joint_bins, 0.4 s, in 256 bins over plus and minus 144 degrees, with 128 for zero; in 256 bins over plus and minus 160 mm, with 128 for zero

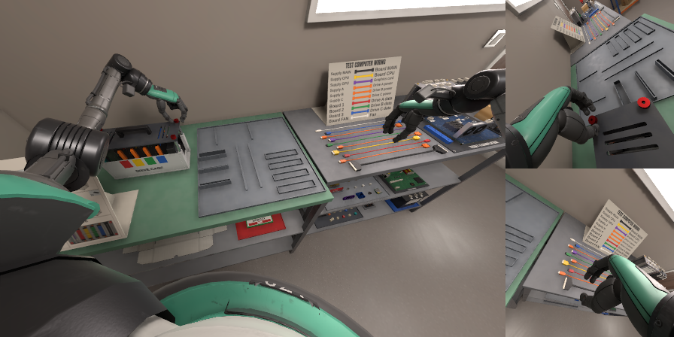R joints 51 38 -28 83 49 -79 3, 609 -274 236, 0 -1 -100, 96 27 -1, 28, tips 15 25 124, 24 68 125, 7 68 126, -10 40 66, -21 39 60. L joints 59 44 -16 40 72 -88 -73, 560 485 182, 0 1 -100, -64 77 1, 25, tips 15 -26 124, 24 -66 125, 6 -67 125, -10 -41 65, -22 -39 58. Torso joints 367. Base. Head 17 49. Camera 86 22 571, 61 19 -77, 28 -96 -1

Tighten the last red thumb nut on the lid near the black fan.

128 128 128 128 128 128 128 73 128 128 128 128 128 128 128 128 128 128 128 128 128 128 128 124 129 130 133 128 130 134 66 128 128 128 128 127 128 128 128 128 128 128 128 128 128 129 128 128 128 128 128 128
